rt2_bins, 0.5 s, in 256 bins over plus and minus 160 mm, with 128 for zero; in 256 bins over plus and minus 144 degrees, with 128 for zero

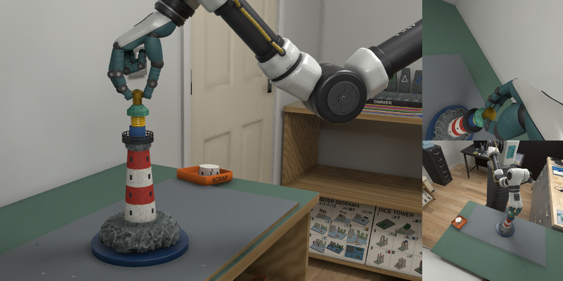R 624 -298 1146, 0 1 -100, 97 -22 0, 16, tips 14 31 124, 25 62 126, 6 63 125, -10 40 60, -21 40 54. Base. Camera 764 613 1268, -28 -93 -22, -96 29 1

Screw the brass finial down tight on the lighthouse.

0 128 129 128 128 128 76 250 128 128 128 128 128 128 128 128 128 127 129 125 128 129 126 128 128 128
